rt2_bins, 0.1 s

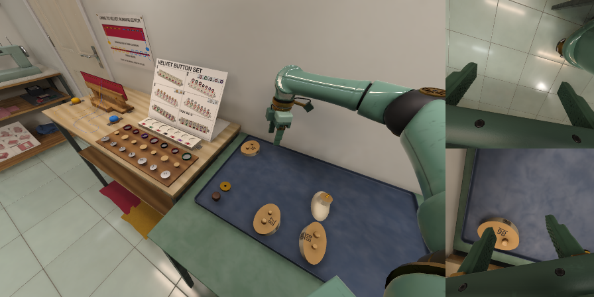R 559 -416 133, 0 1 -100, -93 37 0, 68. L 518 387 261, 0 0 -100, -78 -62 0, 110. Base. Camera 167 -33 523, 69 -29 -66, -39 -92 0

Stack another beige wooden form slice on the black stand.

0 136 132 122 128 128 112 98 128 128 128 128 128 128 0 128 128 128
